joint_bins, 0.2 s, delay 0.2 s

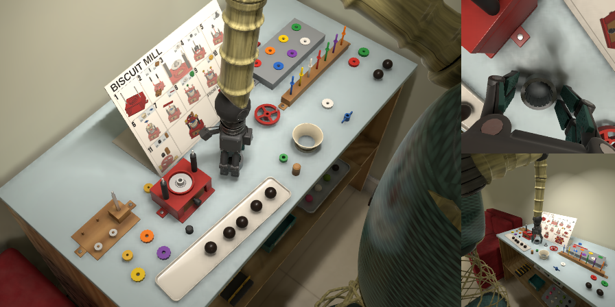R joints 117 -5 8 113 115 6 47, 623 -124 827, 0 0 -100, 43 -90 0, 78. Torso joints 792. Base. Camera 146 552 2062, 33 -46 -83, -81 -58 0

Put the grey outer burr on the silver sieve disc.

128 129 128 128 128 128 127 90 128 128 128 128
